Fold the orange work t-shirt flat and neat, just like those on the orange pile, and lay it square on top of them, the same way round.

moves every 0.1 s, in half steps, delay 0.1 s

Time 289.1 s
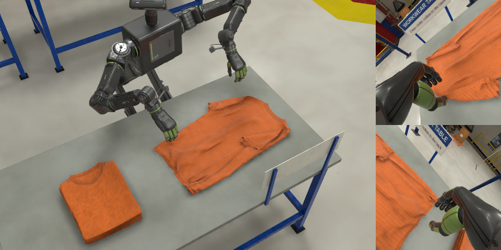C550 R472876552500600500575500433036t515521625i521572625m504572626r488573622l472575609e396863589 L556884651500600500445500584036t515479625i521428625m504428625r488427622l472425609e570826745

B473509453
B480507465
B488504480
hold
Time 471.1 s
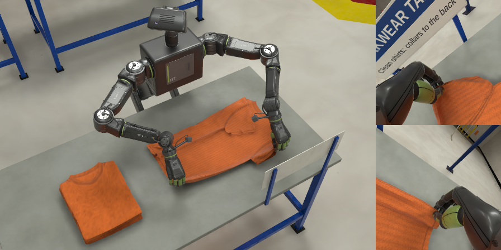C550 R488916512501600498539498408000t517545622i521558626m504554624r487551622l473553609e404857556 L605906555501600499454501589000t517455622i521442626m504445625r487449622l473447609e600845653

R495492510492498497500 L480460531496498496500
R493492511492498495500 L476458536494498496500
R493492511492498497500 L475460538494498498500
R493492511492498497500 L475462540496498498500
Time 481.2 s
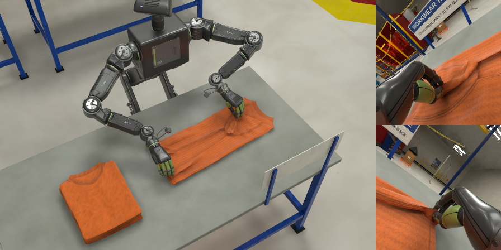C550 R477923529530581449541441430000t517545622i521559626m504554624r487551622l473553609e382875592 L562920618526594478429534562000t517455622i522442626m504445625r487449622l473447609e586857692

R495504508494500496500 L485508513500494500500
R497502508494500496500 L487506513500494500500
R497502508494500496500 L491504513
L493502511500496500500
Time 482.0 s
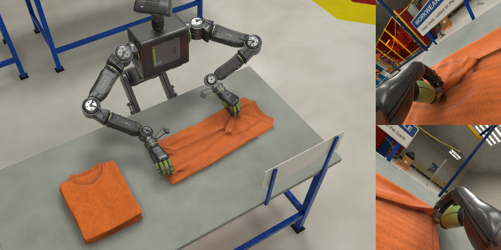C550 R476925531533577445539436434000t517545622i521559626m504554624r487551622l473553609e381879594 L559923621527594480425534557000t517455622i522442626m504445625r487449622l473447609e584860689

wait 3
R500496502506500504500t500512495i499487496 L500496502502498504500t500488495i498512496m500505498
R498494504513500507500t499505498i499492497m500500499r500503500l499503500 L498496504505498508500t500495498i499508497m500502499r500497500l499497500
R498494504515500509500t498494502i500497499m500504501r500507500l500506500 L498496504507498508500t499505501i499502499m500498500r500494500l499493500
R498494506515500511500t498487502i500503499m500508501r500511500l500508500 L498498504507498508500t499512502i500497499m500494500r500491500l500492500
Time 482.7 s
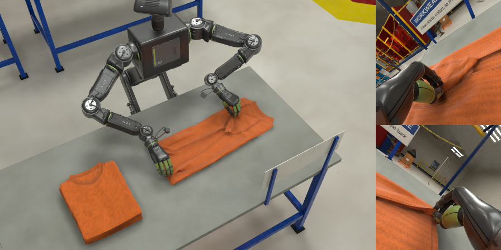C550 R475925531531580449540440431000t517545622i521559626m504554624r487552622l473554609e381877594 L559922621524595481424531557000t516455622i521442626m504444625r487448622l473447609e584859689

R500494506515500509500t498486502m500508501l500507500 L498498502507498510500t498513502i500496500m500494500r500492500l500492500
R500494506517500509500t499490501i500506500m500506500r500506500l500507500 L500496502507496510500t499511502i500493501m500493501r500493500l500493500
R500494504517500509500m500504500r500504500l500506500 L500496502507496508500l500495500
R498494504515498509500t500496500i500505500m500504500r500505500l500506500 L498496502505498508500t500504500i500495500m500496500r500495500l500494500
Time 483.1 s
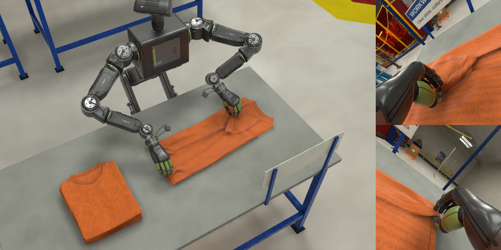C550 R475924532525588459544452424016t515531624i521562625m504562625r487562622l472563609e381872592 L558922622518597487421522557016t515469624i521438625m504438625r487438621l472436609e585858690

R498494504515498509500 L498496502505498510500
R498494506515500509500t500497500i500504500m500503500r500503500l500503500 L498496502507498510500t500503500i500497500m500497500r500497500l500497500
R497498508515500509500 L494498506507498508500m500498500
R493498511515500509500t501498500m500502500r500502500l500502500 L491500509504498506500t500502500i500498500m500498500r500498500l500498500
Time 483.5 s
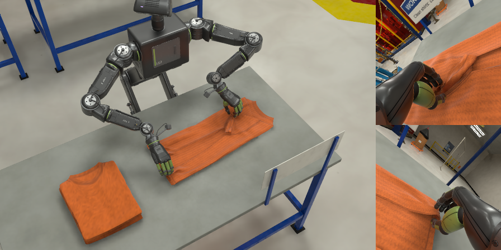C550 R474924533518594471548466419025t514527624i521567625m504567625r487568622l472569609e383867590 L557922622511599492418514556025t515473624i521433626m504433625r487433622l472431609e585857691

R493498513515500509500 L489502511504496506500
R493500515515500509500t500498500i500502500m500502500r500502500l500502500 L489500511504496506500t500502500i500498500m500498500r500498500l500498500
R493500515515500509500t500498500e508478493 L489500511504498506500i500499500
R493500513513500509500t500497500i500502500m500502500r500502500l500502500 L489500511502498506500t500502500i500498500m500498500r500498500l500498500
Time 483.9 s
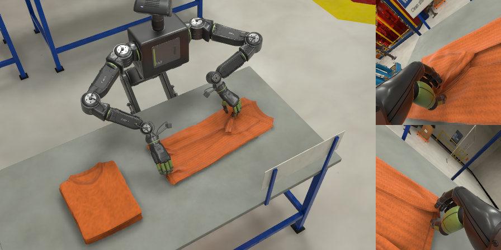C550 R473925536512597480550477416028t515526624i521568625m504569625r487570622l472571609e383864589 L555923624508600496417509554029t515475624i521431625m504431625r487431622l472429609e585857690

R493498513513500509500t500498500 L489500511502498506500i500499500
R495500514515500507500t500498500i500502500m500502500r500502500l500502500 L489500511504498506500t501502500i500498500m500498500r500498500l500498500
R495500512515500507500 L489500511504496506500
R493500513513500509500 L489500509504496506500t500501500
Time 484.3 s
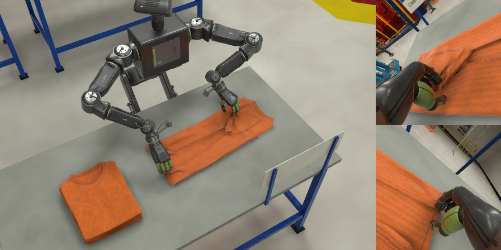C550 R471925539505600492551491414034t515523624i521571625m504571625r487572622l472573609e385861588 L552923626503600499415503553033t515477624i521429626m504429625r487428622l472426609e585857690

R495496510508500505500 L492496507502498504500
R497492508504500502500t500499500m500501500l500501500 L496490504t500501500l500499500
R497484508502500502500 L496480502500498502500
R495476508504500502500 L494470500502498504500
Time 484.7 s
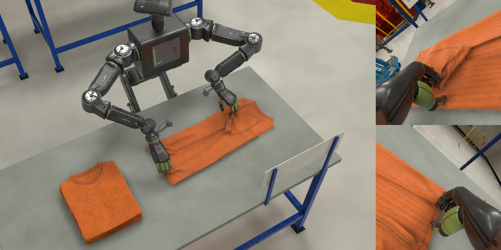C550 R469925541502600498551497414035t515522624i521572625m504572625r487573622l472574609e385859588 L551922627500600500414500552035t515478624i521428626m504428625r487428622l472426609e585856690

R494464506504500502500 L496464494502496504500
R494454504504500504500t500499500i500501500r500501500l500501500 L497460486502496504500t500501500i500499500m500499500r500499500
R494446502506500504500 L500462476502496504500
R494442498506500504500 L504464468502496504500
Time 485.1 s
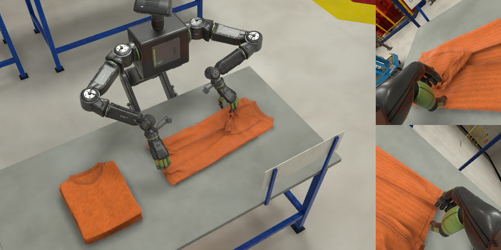C550 R468918542500600501551501414036t515522624i521572625m504573625r487573622l472575609e384857588 L550915625497600502413497549035t515478624i521428626m504428625r487428622l472425609e584853688

R495444492506500504500 L507468461502496504500
R497448490504500504500t500499500i500501500m500501500l500501500 L509476457502494504500t500501500i500499500m500499500r501499500l501499500
R497456488504500504500e510474497 L511482455500496504500
R497466488504500504500e514480495 L509488459500498502500r500499500l500499500
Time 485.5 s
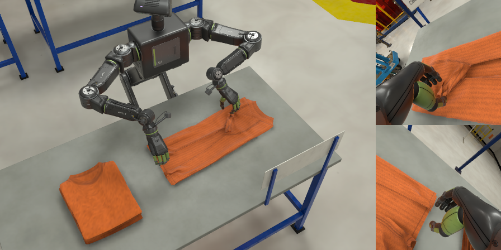C550 R467906540497600505551506414037t515521624i521573625m504573625r487573622l472576609e385852588 L551909617494600504411493546037t515479624i521427626m504427625r487427622l472425609e582850683

R499476492 L508494471500498502500
R502486496 L505496482500498502500
R500494500 L502498494
R500496502500500500500
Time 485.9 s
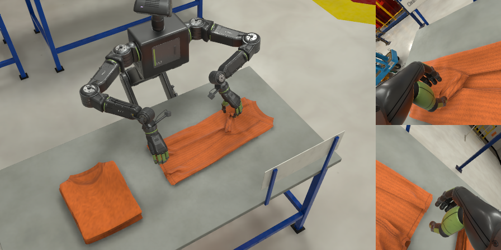C550 R467901538496600507551508414038t515520624i521574625m504574625r487573622l472576609e386849587 L553907609492600505411491544038t515480624i521426626m504426625r487426622l472424609e580850679

hold
R500498502
hold
L500500502
hold
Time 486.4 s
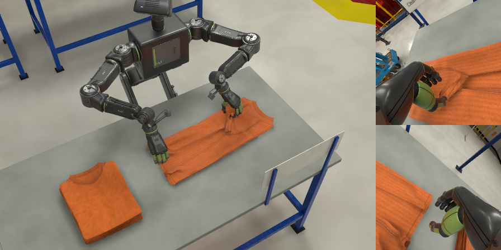C550 R467901538496600507551508414038t515520624i521574625m504574625r487573622l472576609e386849587 L553907609492600504411491544038t515480624i521426626m504426625r487426622l472424609e580850679

R500500502 L500502502
hold
hold
hold
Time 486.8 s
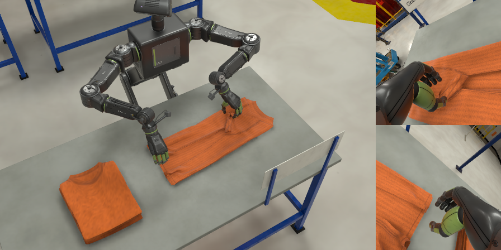C550 R467901538496600507551508414038t515520624i521574625m504574625r487573622l472576609e386850587 L553908609492600504411491544038t515480624i521426626m504426625r487426622l472424609e580850679

L502498498500498500500
L504500496
L505506490500496500500
L507510485500492502500
L509516481500490502500
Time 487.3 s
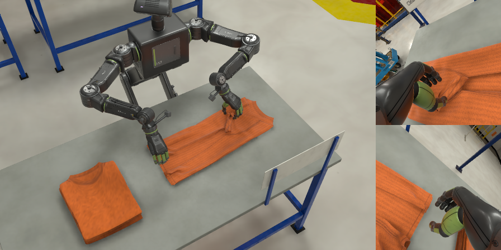C550 R467901538496600507551508414038t515520624i521574625m504574625r487573622l472576609e386850587 L554909607492600504410491542038t515480624i521426626m504426625r487426622l472424609e579851677

L509520481500490502500
L509524483500490502500
L507528485500488502500
L507532489500488502500
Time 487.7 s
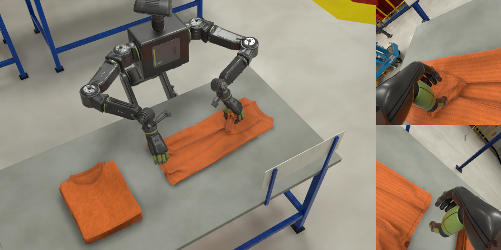C550 R467901538496600507551508414038t515520624i521574625m504574625r487573622l472576609e386850587 L555914602490599504407489534038t515480624i521426626m504426625r487426622l472424609e577854674

L505534492500490502500
L504530494500490502500
L502528498500492502500
L500520500500494502500
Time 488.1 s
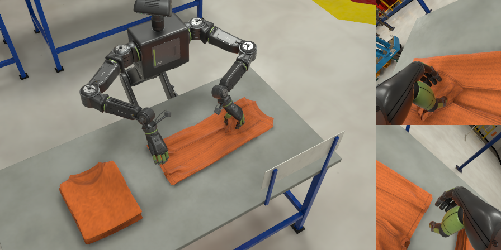C550 R467901538496600507551508414038t515520624i521574625m504574625r487573622l472576609e386850587 L556921600488599504405487527038t515480624i521426626m504426625r487426622l472424609e575857672

L500510502
L498504502
L494500504
L486498507
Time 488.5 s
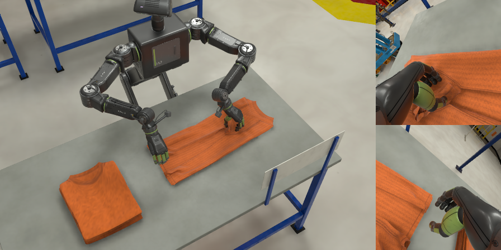C550 R467901538496600507551508414038t515520624i521574625m504574625r487573622l472576609e386850587 L556924600487599504404486525038t515480624i521426626m504426625r487426622l472424609e575859671

L478498508
L473498510
L467498510
L465498511
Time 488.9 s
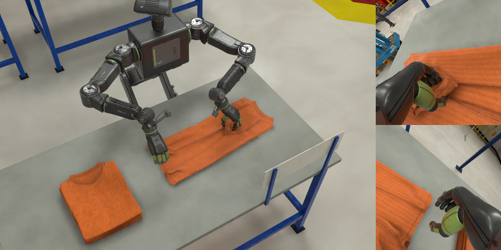C550 R467901538496600507551508414038t515520624i521574625m504574625r487573622l472576609e386850587 L552924601487599504404486525038t515480624i521426626m504426625r487426622l472424609e574859670

L463498513
L465498513
L465498513
L465500513
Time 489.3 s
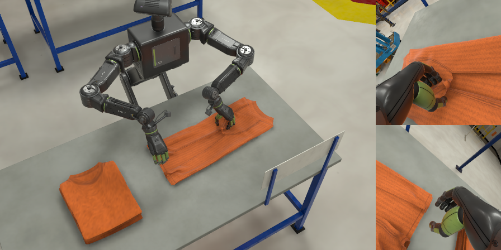C550 R467901538496600507551508414038t515520624i521574625m504574625r487573622l472576609e386850587 L544924603487599504404486525038t515480624i521426626m504426625r487426622l472424609e572860667

L465500511
L471498510
L477498510
L484498507
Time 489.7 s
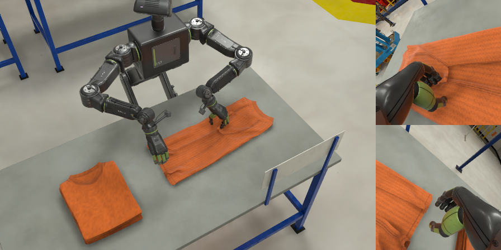C550 R467901538496600507551508414038t515520624i521574625m504574625r487573622l472576609e386850587 L536924605487599504404486525038t515480624i521426626m504426625r487426622l472424609e570860665

L490498505
L494494504
L494490504
L490476503498500498500
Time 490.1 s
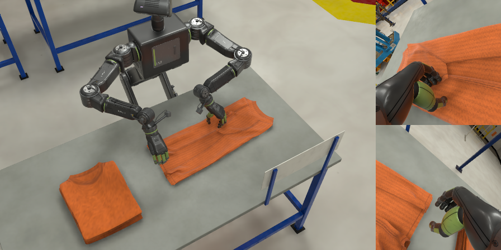C550 R467901538496600507551508414038t515520624i521574625m504574625r487573622l472576609e386850587 L533924606487599504404486525038t515480624i521426626m504426625r487426622l472424609e569861664

L484464503498500496500e491478489
L484454503500500496500e489458485
L488450501500500496500e489446487
L490444499500500496500e485432489
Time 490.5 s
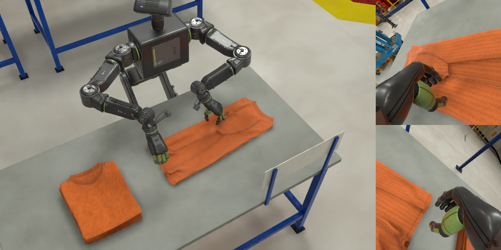C550 R467902538496600507551509414038t515520624i521574625m504574625r487573622l472576609e386849587 L530916606489599503404489525038t515480624i521426626m504426625r487426622l472424609e567852661

L494440496e483420493
L496454500500500498500e486442497
L500464500e492466499
L502486502e494484498
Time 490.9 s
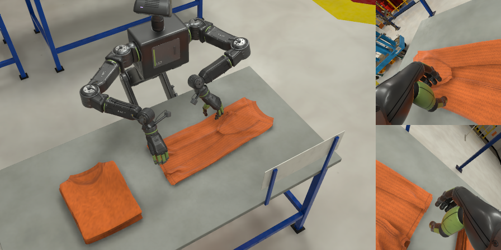C550 R467901538496600507551508414038t515520624i521574625m504574625r487573622l472576609e386849587 L529905605492600502404491525038t515480624i521426626m504426625r487426622l472424609e564839660

Le496494498
L500498502
R500496504
hold
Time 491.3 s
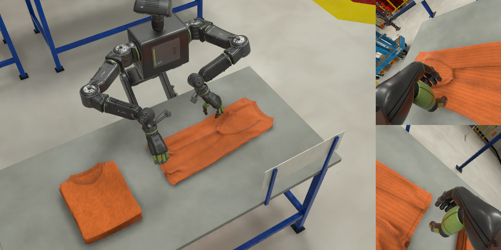C550 R467902538496600507551508414038t515520624i521574625m504574625r487573622l472576609e386850587 L529904605491600502404491525038t515480624i521426626m504426625r487426622l472424609e564838660

hold
hold
L502496504
hold
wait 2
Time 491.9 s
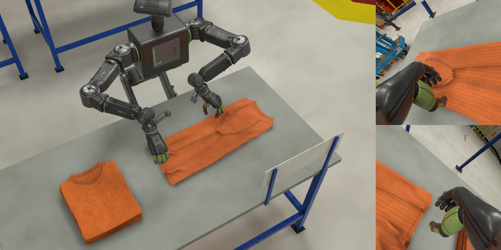C550 R467901538496600507551508414038t515520624i521574625m504574625r487573622l472576609e386850587 L529904605491600502404491525038t515480624i521426626m504426625r487426622l472424609e564838660

B500498501
B499494504
B498487508
B497480512
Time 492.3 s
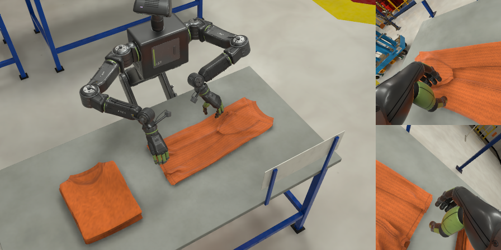C550 R467901537495600507552508415038t515520624i521574625m504574625r487573622l472576609e385850585 L528904605491600502403491524038t515480624i521426626m504426625r487426622l472424609e562838661

B496473516
B495467520
B494461524
B493456527
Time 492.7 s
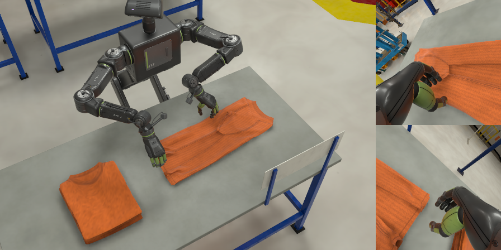C550 R463901533495600507556508417038t515520624i521574625m504574625r487573622l472576609e380850579 L521904604491600502402491519038t515480624i521426626m504426625r487426622l472424609e554838661

B493451530
B493448532
B492444534
B492441536
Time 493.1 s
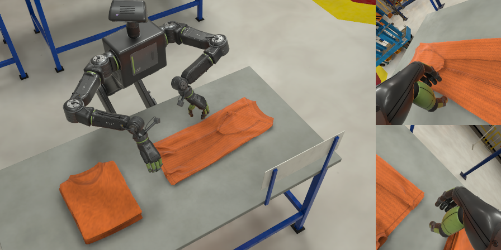C550 R458901526495600506563508423038t515520624i521574625m504574625r487573622l472576609e372850564 L509904602491600501401491510038t515480624i521426626m504426625r487426622l472424609e537838662

B492439537
B492438538
B492438538
B492438537
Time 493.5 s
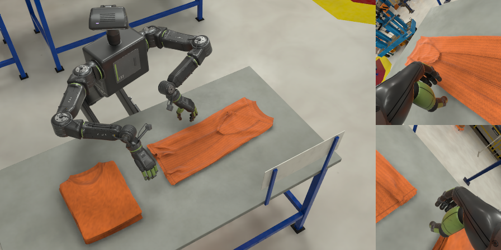C550 R453901516494600506572508431038t515520624i521574625m504574625r487573622l472576609e363850544 L494904597491600500400491498038t515480624i521426626m504426625r487426622l472424609e516838660

B491439537
B492442536
B492444534
B493448532
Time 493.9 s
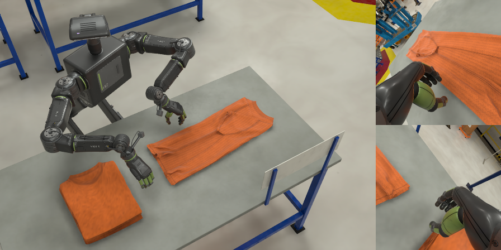C550 R449901505493600505579508440038t515520624i521574625m504574625r487573622l472576609e356850523 L481904591491600499401491487038t515480624i521426626m504426625r487426622l472424609e495838656

B493452530
B494457526
B494461523
B495467520
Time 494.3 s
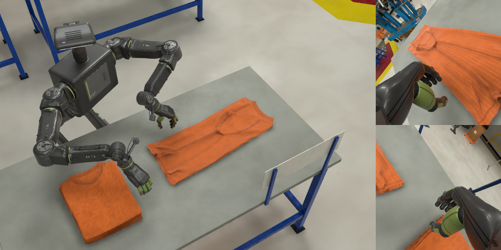C550 R446902496493600505585508448038t515520624i521574625m504574625r487573622l472576609e352849503 L470904584491600498403491477038t515480624i521426626m504426625r487426622l472424609e475838650

B496474516
B497480512
B498487508
B499494504
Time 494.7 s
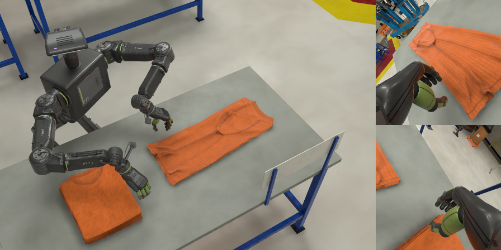C550 R446901492493600504587508451038t515520624i521574625m504574625r487573622l472576609e352849496 L466904582491600498404491474038t515480624i521426626m504426625r487426622l472424609e470838648

hold
hold
R500496504500498500500m500501500r500501500 L498498500t500501500l500499500
R502498506500496500500t500499500i500501500r500502500l500501500 L494498496i500499500m500499500r500499500
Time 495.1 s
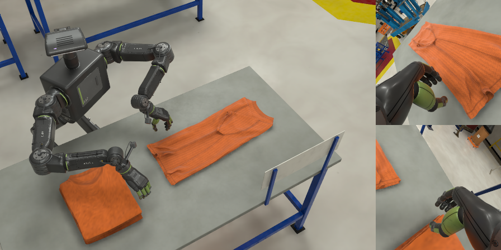C550 R446901493493600504587508451038t515520624i521574625m504574625r487573622l472576609e351849495 L466904582491600498404491473038t515480624i521426626m504426625r487426622l472424609e468838647

R509496509500492498500 L492498495
R515494517500488498500t500499500 L491500493500502498500t500501500l500499500
R522494525500484498500 L489500489
R528494530500478498500t501499500i500501500m500501500l500501500 L487500487500502498500t500501500m500499500r500499500
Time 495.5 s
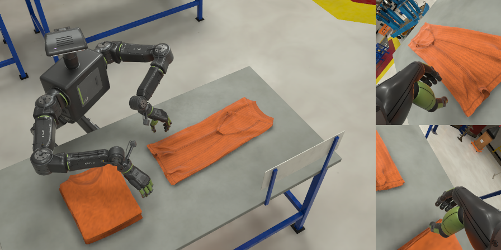C550 R448901495493600504590508458040t514519624i521574625m504574625r487575622l472577609e353850495 L464904580492600498404492474040t515481624i521425626m504425625r487425622l472423609e468838645

R532496534500474496500 L485502485500502498500
R537498537500472496500t500499500r500501500 L483504483500504496500t500501500i500499500l500499500
R539500541500468496500 L483506481500504496500
R541502543500466496500t500499500i500501500m500501500l500501500 L480508479502504496500t500501500m500499500r500499500
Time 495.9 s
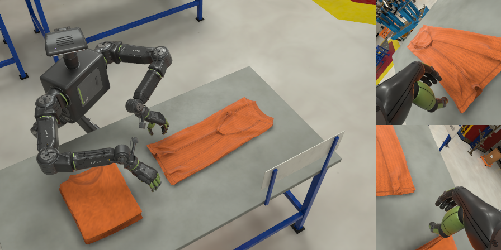C550 R458901503495600503598505481042t515519624i521575625m504575625r487576622l472578609e360851497 L461905575495600498403494477042t515482624i521425626m504424626r487424622l472422609e466839639

R539504541500468496500 L483510481
R537508539500466494500t500498500r500501500e533510512 L483510483500504498500t500501500i500499500r500499500l500499500
R533512538500466494500l501501500e533510510 L485512485500504496500
R531514536500468496500i500501500m500501500 L485514487500504496500t500501500m500499500r500499500l500499500
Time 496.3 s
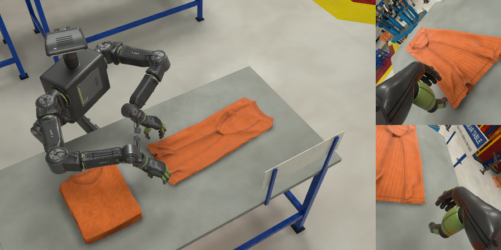C550 R465903511498600502600502503044t515517624i521576625m504576625r487577622l472579609e366853498 L458907571496600499402496479043t514482624i521424626m504424626r487423622l472422609e464840634

R530518534500466496500l500501500 L485516487500504496500
R528520532500466494500r500501500l500501500 L487514487500504496500t501501500i500499500l500499500
R524526528500466494500 L489518489500504496500
R520526525500468496500t500499500i500501500m500501500 L489520489t500501500m500499500r500499500l500499500
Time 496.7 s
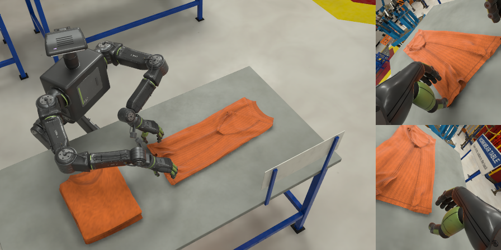C550 R473909518501600502595499532046t515517624i521577625m504577625r487578622l473580609e375859502 L455912567500600500402500482045t515483624i521423626m504423626r487422622l472420609e461843629

R516530523500468496500 L489520491500502498500t500501500
R513530519500470496500r501501500l500501500 L492518495500504496500t500501500i500499500l501499500
R509530513500478496500 L494518496500504496500t500501500
R507526508498488498500t500499500i500501500m500501500r500501500l500501500 L494516496t500501500m500499500r500499500l500499500
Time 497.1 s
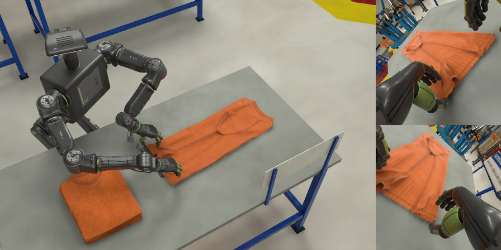C550 R476916522503600502585496552047t515516624i521578625m504578625r488578622l473581609e380865506 L453917565502600500401502484047t515484624i521422626m504422626r487422622l473419609e460845625

R504520506 L496512498500502498500t500501500
R500516506t500499500r500501500l500501500 L498508498t500501500i500499500l500499500
R498512504 L498506500
R500506504 L498504502
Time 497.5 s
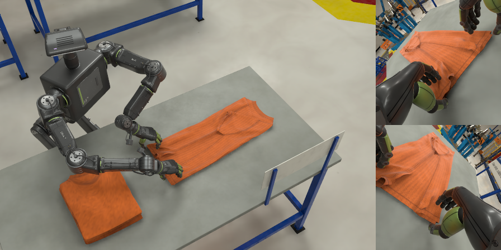C550 R476920522503600501584497553049t515515624i521579625m504579625r488579622l472582609e381867507 L453919564503600500401503485049t515485624i521421626m504421626r487421622l473418609e459847624

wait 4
R498496502
hold
R498496502
hold
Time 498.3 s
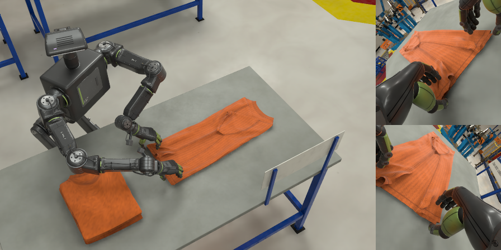C550 R477920522503600501585497553049t515515624i521579625m504579625r488579622l472582609e381867507 L452920564503600500401503485049t515485624i521421626m504421626r487421622l473418609e459847624

hold
R500498504 L500500502
R502500504 L502502504
R506506506 L506508506
R508512505 L508512505
R508516505 L508516505
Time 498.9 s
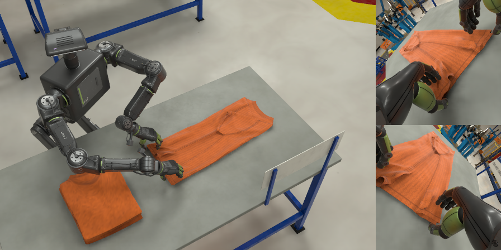C550 R477921523503600501584497553049t515515624i521579625m504579625r488579622l472582609e382868508 L453921564503600500401503485049t515485624i521421626m504421626r487421622l473418609e459847624

R504518504e511504507 L506516506
R502520504 L504518504
R502520504 L502520504
R502518504 L502516504
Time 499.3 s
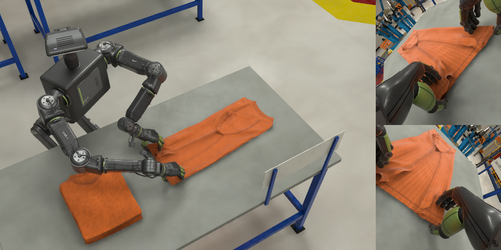C550 R479925523503600501585497553049t515515624i521579625m504579625r488579622l472582609e384869509 L455925565503600500401503485049t515485624i521421626m504421626r487421622l473418609e460850625

R500510502 L502508504
L500504502m500499500
Li499499500
Rm501501500
